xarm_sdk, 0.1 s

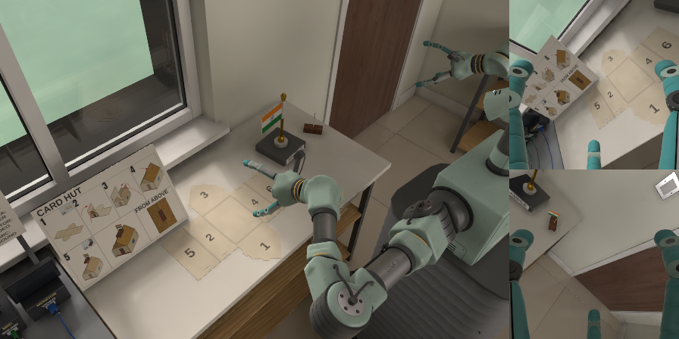R 456 -337 411, 87 18 -46, 33 -91 26, 142, tips 0 -82 147, 71 41 147, -71 41 147. L 415 416 358, 83 6 -55, -6 -98 -20, 142, tips 0 82 147, 71 -41 147, -71 -41 147. Base. Camera -196 918 1239, 55 -42 -72, -61 -79 0
right.set_servo_cartesian([456.1, -337.5, 410.6, 150.8, -58.3, 45.2])
right.set_gripper_position(850)
right.move_thumb(0.0, -81.8, 146.7)
right.move_index(70.7, 40.8, 146.7)
right.move_middle(-70.7, 40.8, 146.7)
left.set_servo_cartesian([415.3, 415.7, 357.5, -159.8, -54.1, -20.0])
left.set_gripper_position(850)
left.move_thumb(0.0, 82.0, 146.6)
left.move_index(71.1, -41.1, 146.5)
left.move_middle(-71.1, -41.1, 146.5)
base.move(0.0, 0.0, 0.0)

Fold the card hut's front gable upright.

right.set_servo_cartesian([456.3, -337.0, 410.6, 150.9, -58.4, 45.1])
left.set_servo_cartesian([415.6, 416.1, 357.2, -159.8, -54.0, -20.1])
base.move(-8.5, 55.7, -2.5)
